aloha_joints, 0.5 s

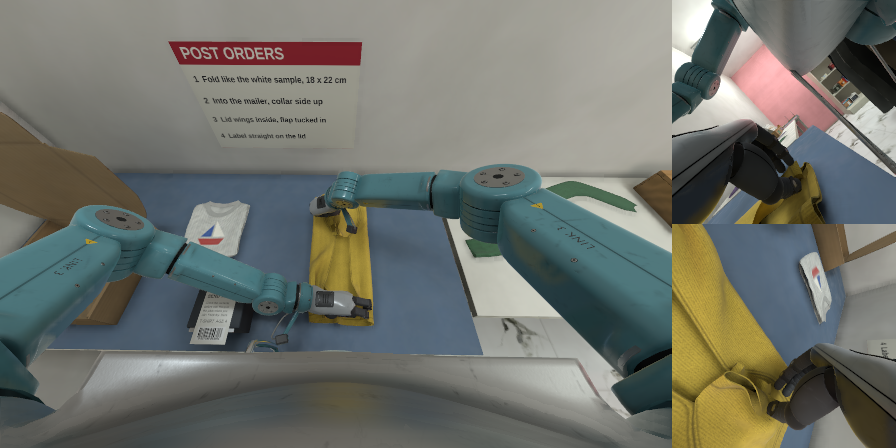R joints 74 3 -108 61 -122 35 166, 551 24 37, 42 -28 -87, 16 96 -23, 18, tips 15 30 124, 21 63 126, 4 63 125. L joints 64 26 -127 101 70 22 -22, 244 -53 34, -1 -58 -81, 1 81 -58, 19, tips 15 -29 125, 21 -63 126, 4 -64 125. Torso joints 375. Base. Camera 117 1 619, 56 1 -83, 1 -100 0
[1.115, 0.458, -2.225, 1.755, 1.227, 0.383, -0.385, 0.20, 0.015, -0.029, 0.125, 0.021, -0.063, 0.126, 0.004, -0.064, 0.125, 1.299, 0.060, -1.886, 1.067, -2.134, 0.605, 2.894, 0.19, 0.015, 0.030, 0.124, 0.021, 0.063, 0.126, 0.004, 0.063, 0.125, 0.375, 0.000, 0.000, 0.000]

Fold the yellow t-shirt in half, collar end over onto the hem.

[1.111, 0.530, -2.129, 1.860, 1.340, 0.225, -0.514, 0.26, 0.015, -0.027, 0.125, 0.021, -0.067, 0.126, 0.004, -0.067, 0.126, 1.265, 0.098, -1.779, 1.114, -2.168, 0.656, 2.851, 0.26, 0.015, 0.027, 0.125, 0.021, 0.067, 0.125, 0.004, 0.067, 0.126, 0.375, 0.000, 0.000, 0.000]
